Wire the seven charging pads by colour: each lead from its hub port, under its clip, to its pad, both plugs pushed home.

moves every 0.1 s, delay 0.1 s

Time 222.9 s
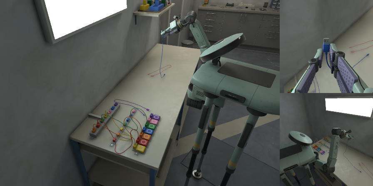C534 R544610620431557545572545553015e630654589

R503461491517487506500
R503461491518488506500e490501505
R502461490518489506500e488501506
R502462491518490506500e492499503
R503460490519490506500e494497501
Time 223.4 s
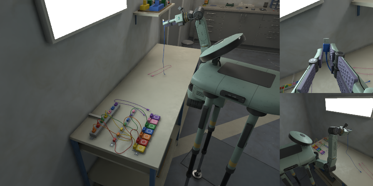C534 R546589616416535542553529580015e627653590

R504461490520491507500
R503464492519493507500
R502467493518495506500
R502475494513497504500
R501484495509498503500
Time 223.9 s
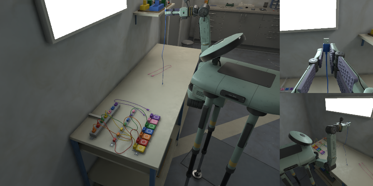C534 R547570611408512539539504592015e624651590

R501492498
hold
R500500500500500501500
R500500500
hold
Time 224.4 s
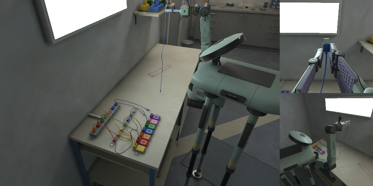C534 R548567610408507538538500593015e624650590

hold
hold
hold
hold
hold
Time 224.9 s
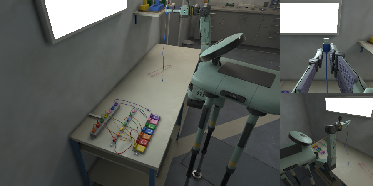C534 R548567610408507538538500593015e624651590

R497509493499500497500
R493519485498500494500
R489529476496500490500
R487538470494500487500e501500499
R486543466494500485500
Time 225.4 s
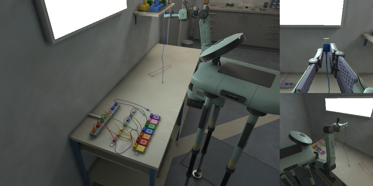C534 R544576603409519537538500592015e625651589

R485544466494499485500
R485544465495499484500e497498500
R485545465496498484500e489497503
R484545465498496483500e487497503
R483546465499494482500e487495502
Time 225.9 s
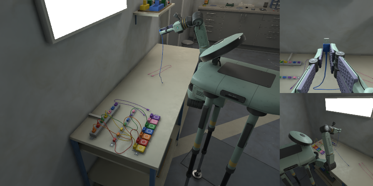C534 R537600584418546533536497593015e624651590

R483543466501493482500e486494501
R482544465503490482500
R481544466504487482500
R482542468504486483500
R481543467504485483500
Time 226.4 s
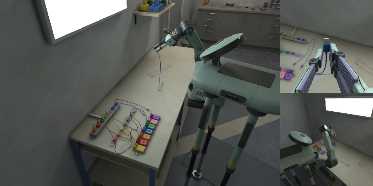C534 R527624566432569524517483597015e616649591

R480542468503484483500
R478543469502484484500
R477543470500487485500e464500505
R474544471499490485500e456502504
R472544473498492485500e457501501
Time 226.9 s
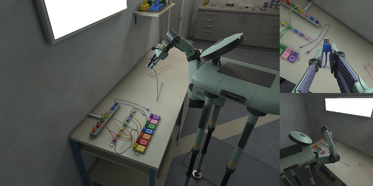C534 R515647549451586511485479597015e601647593

R471542476497496486500
R470542477496499486500e460497494
R467542479495502486500e448507495
R465541481495505486500e446510493
R464542482496507486500e445514490
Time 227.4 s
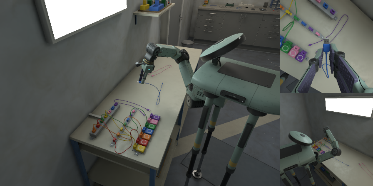C534 R499670536476597504478491597015e577647591

R465540483496508487500e446519489
R466538486496510489500e453518488
R467536489497511490500
R472531491498511491500
R475526493498511493500
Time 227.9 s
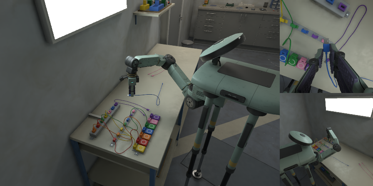C534 R481691528500600500493500600015e550655584

R476524495498512494500
R476524495498512494500
R475524495499513494500
R475525496499514494500
R475525497500514494500
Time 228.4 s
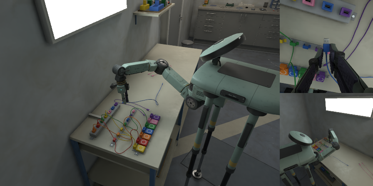C534 R468705525513599495516503599015e536661576

R476524497500514494500
R479521497500512495500e483508483
R483516499500510496500
R490508500
hold
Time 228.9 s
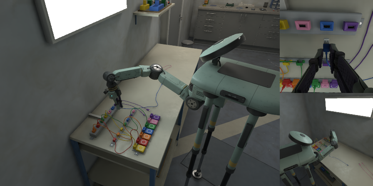C534 R457715524522597491537500593015e526667567

hold
hold
hold
hold
hold
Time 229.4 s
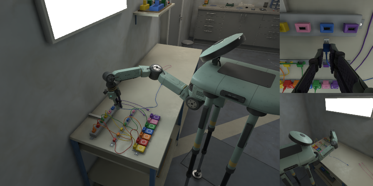C534 R457716524521597491537500593015e525667567

hold
hold
hold
hold
hold
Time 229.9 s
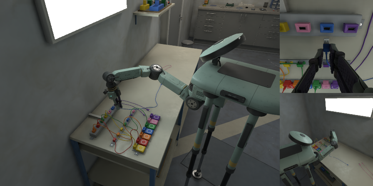C534 R457716524521597491537500593015e525667567

hold
hold
hold
hold
hold
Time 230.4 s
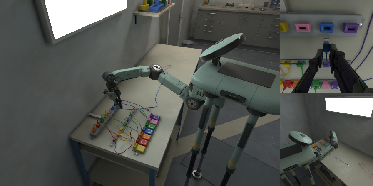C534 R457716524521597491537500593015e525667567

hold
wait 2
R497505501501501500500
R495510503
R494508503
R494503503
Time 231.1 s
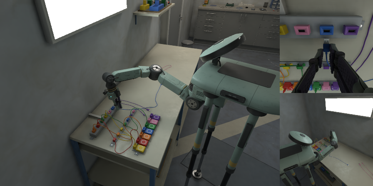C534 R456718524521597492538499592015e524668566

R495498502500500502500
R497496501501500503500
R497493501502500504500
R496491502502500505500
R495490503503500507500
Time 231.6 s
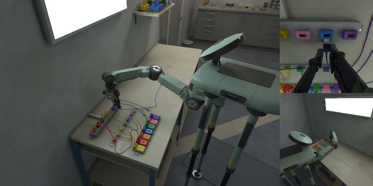C534 R454717525518598493538500593015e524667566

R494491503503500507500
R493492503503500507500
R493493504503500507500
R492494504503500508500
R492495504503500507500
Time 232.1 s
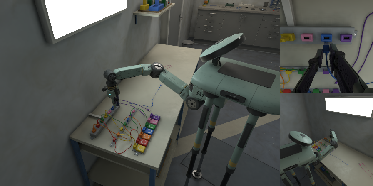C534 R451713526507600498538499593016e527663567

R494498502502500505500
R498499501501500502490
R501496500
R501493500499500501500
R497495502495500505500
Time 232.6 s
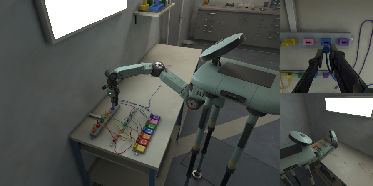C534 R449711527500600501538499593015e529661568

R493500505492500508500e511511520
R494503504495500508500e507514518
R496504501499501506500e504511511
R499504499e501505504
R500504500e500504502
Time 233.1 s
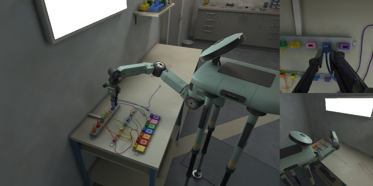C534 R447711528489599494538510592014e532665575

hold
hold
hold
R501502500
R502501500
R503501500
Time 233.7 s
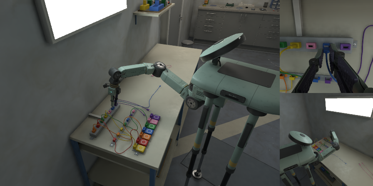C534 R447711528487599494538510592014e532666575

R503501501
R502501502501500499500
R502501503501500497500
R500501502502500493500
R498501502504500491500
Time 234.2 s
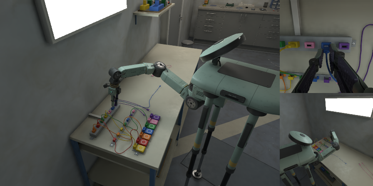C534 R447711529490599495538509592014e532666575

R497503500505500492500
R497504499504500495500
hold
R499502500501500499500
hold
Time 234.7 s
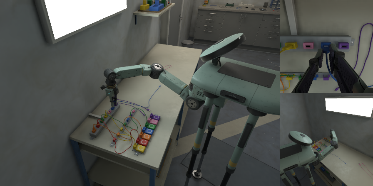C534 R446712528500600500538500592014e527666568

R500502501
R500503501
R500506501
R500510500
R500513500
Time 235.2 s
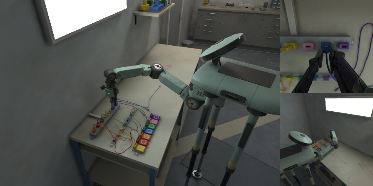C534 R446712528499600500538500592014e526666568

R500515500
R500516500
hold
R501514501
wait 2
R501515500
R501517500
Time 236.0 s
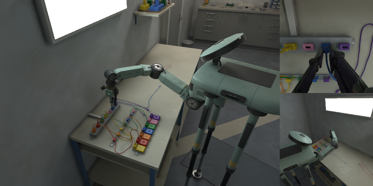C534 R446713528498600501539500592014e527666568

hold
hold
R501519501
R501520501
R501520501
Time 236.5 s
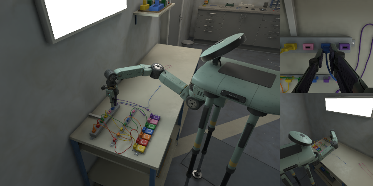C534 R446713528498600501539500592015e527666569

hold
hold
R501516500
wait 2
R502512500
R502507500
R502502500
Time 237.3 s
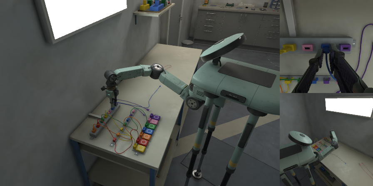C534 R446714528498600501539500592014e527667569

R502498500
R502497500
hold
hold
R502498500500500499512
hold
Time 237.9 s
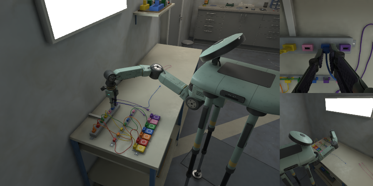C534 R446714528499600500538500592014e526667568

R502490500
R501482500
R501473499
R504468498
R510467495
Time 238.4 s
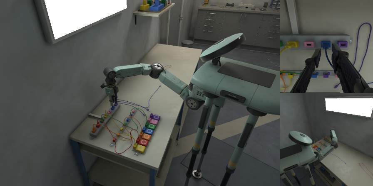C534 R447707528500600500538500592027e527663567

R514472494
R514479494
R512488496
R507495498500500500500
hold
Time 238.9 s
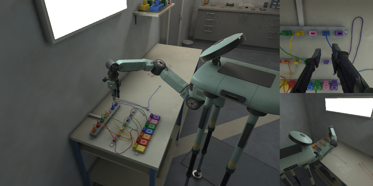C534 R453694526500600500538500592027e530657566

hold
hold
hold
R509505499500495500494
R520510499500489500500
R529514501500484500500
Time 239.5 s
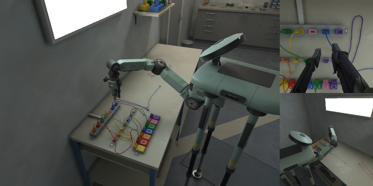C534 R455694525500600500536500593027e531656568

R535516501500480500500
R538517501500479499500
R539518501500478499500
R538518500500478499500
R536517500499480499500
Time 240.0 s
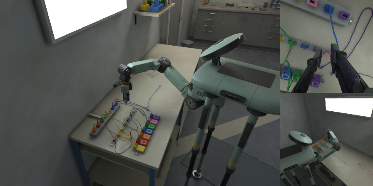C534 R473703526499600501501499600021e542660581

R530514500499483499500
R522510501500488499500
R511505500500494499500
R503502500
hold
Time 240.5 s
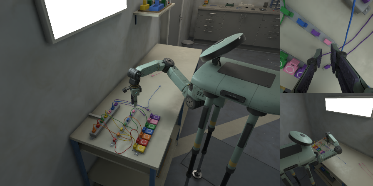C534 R487709526499600500475499597021e550665589

R500500500500500499500
R500500501
R497501511
R494502521500502500500
R493504528
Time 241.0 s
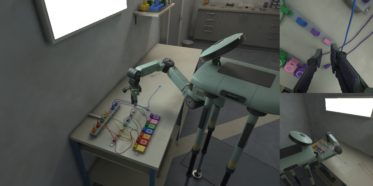C534 R486709527500600500474500597021e550665589

R493507528500502500500
R495514519
R498520509
R499521502
R500519500501501500500
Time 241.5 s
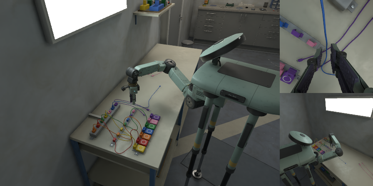C534 R484715538500600500477500597021e554669593

R500512500
R500504500500500500500
hold
R500499500500500500479
hold
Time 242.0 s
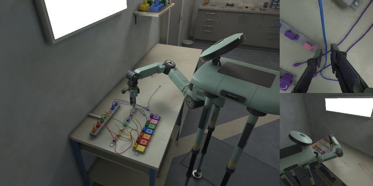C534 R484721539500600500477500597021e554672594

hold
hold
hold
hold
hold
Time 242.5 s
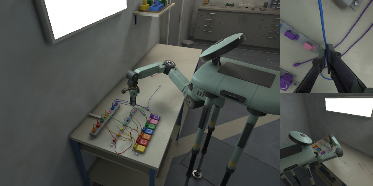C534 R484720539500600500478500597003e554671594

hold
hold
hold
R498491494500506500500
R496484487500512500500
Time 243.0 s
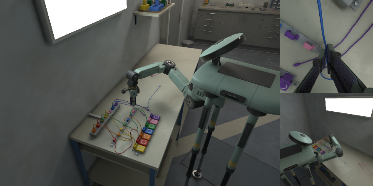C534 R484720538500600500478500598002e554671594

R493485477500517500500
R491491468500520500500e480489483
R490496462500521500500
R490499460500521500500
R489501461500520501500
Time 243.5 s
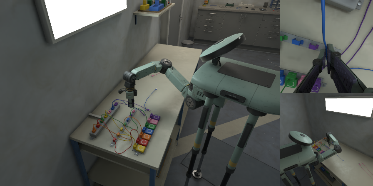C534 R479715523501600501512499599002e545665586

R487502463500520501500e474501478
R483508477499515500500e475516485
R480515494499508500500e483518492
R484519502e491513497
R490520503500502501500e495510500
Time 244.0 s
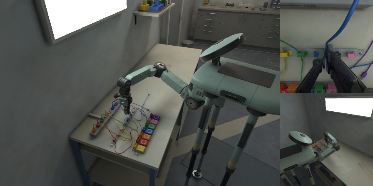C534 R471719511501600500537500593002e533667576

R494518498500504501500
R495514493500508500500
R494507488500513500500
R493502486500516500500
R495496488500513501500
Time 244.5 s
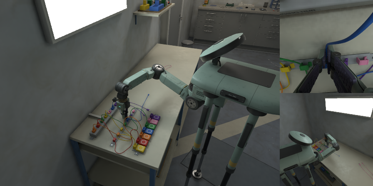C534 R467726508501600500551499586002e529670574

R496493492500509501500
R497491495500506500500
R498492496500505500516
R499495497500503500500
hold
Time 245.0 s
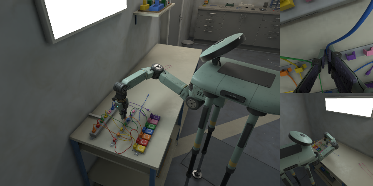C534 R466723504500600500563500578007e527668570

hold
hold
hold
R500499501500500500503
R500496501500496500500
R500491502500491500512
